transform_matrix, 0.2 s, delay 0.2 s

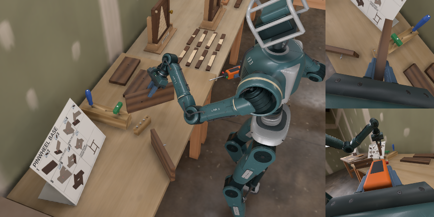R 222 -231 997, 70 71 0, 71 -70 1, 42. L 580 124 1042, 40 39 -83, 70 -72 0, 22. Base. Camera 26 1309 2240, 27 -65 -71, -93 -36 -2
right matrix: -0.006 0.711 0.704 0.222 0.002 -0.704 0.711 -0.231 1.000 0.005 0.003 0.997; gripper: 0.042
left matrix: 0.594 0.696 0.403 0.580 0.575 -0.718 0.393 0.124 0.563 -0.002 -0.826 1.042; gripper: 0.022
base: 0.000 0.000 0.000

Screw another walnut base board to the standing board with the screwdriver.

right matrix: -0.008 0.711 0.704 0.221 0.000 -0.704 0.711 -0.231 1.000 0.005 0.006 0.998; gripper: 0.032
left matrix: 0.593 0.696 0.404 0.580 0.574 -0.718 0.394 0.124 0.565 -0.002 -0.825 1.043; gripper: 0.000
base: 0.003 0.068 0.001
